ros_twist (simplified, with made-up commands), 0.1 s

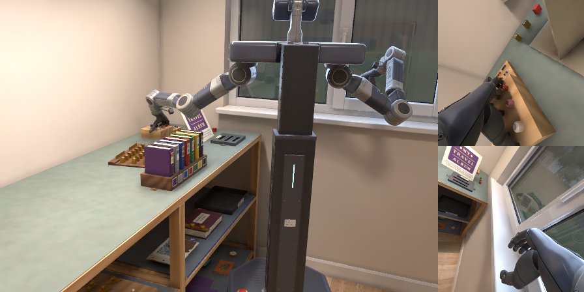R 324 -414 290, 14 0 -99, 78 62 11, 50, tips 15 14 124, 21 79 125, 4 79 125, -13 80 122, -27 82 109. L 489 658 29, 7 28 -96, -93 37 3, 96, tips 12 35 106, 21 -133 103, 4 -133 105, -12 -130 105, -30 -122 87. Base. Camera -1735 273 590, 96 2 -28, 2 -100 2

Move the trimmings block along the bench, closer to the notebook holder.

right_twist: {linear: {x: 0.000, y: 0.000, z: 0.000}, angular: {x: 0.00, y: 0.00, z: 0.00}}
right_gripper: {position: 0.050}
right_thumb: {thumb_x: 0.000, thumb_y: 0.000, thumb_z: 0.000}
right_index: {index_x: 0.000, index_y: 0.000, index_z: 0.000}
right_middle: {middle_x: 0.000, middle_y: 0.000, middle_z: 0.000}
right_ring: {ring_x: 0.000, ring_y: 0.000, ring_z: 0.000}
right_little: {little_x: 0.000, little_y: 0.000, little_z: 0.000}
left_twist: {linear: {x: 0.000, y: 0.000, z: 0.000}, angular: {x: 0.00, y: 0.00, z: 0.00}}
left_gripper: {position: 0.096}
left_thumb: {thumb_x: -0.016, thumb_y: -0.063, thumb_z: 0.068}
left_index: {index_x: 0.000, index_y: 0.070, index_z: 0.056}
left_middle: {middle_x: 0.000, middle_y: 0.068, middle_z: 0.055}
left_ring: {ring_x: 0.000, ring_y: 0.063, ring_z: 0.052}
left_little: {little_x: 0.014, little_y: 0.062, little_z: 0.066}
cmd_vel: {linear: {x: 0.000, y: 0.000}, angular: {z: 0.00}}
